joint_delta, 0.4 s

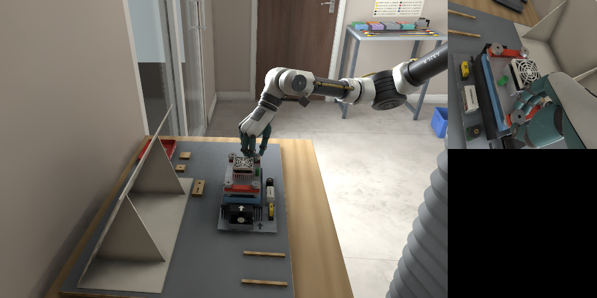R joints 10 42 97 58 -71 -24, 474 -396 954, 0 0 -100, 88 48 0, 18, tips 14 29 125, 24 62 125, 6 62 126, -10 40 65, -22 40 58. Torso joints 453. Base. Camera 728 378 1466, -17 -84 -52, -98 21 -2

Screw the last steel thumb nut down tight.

R474474541375514670483t502514496i499495498m499494497r500500498l500500498 B500500500
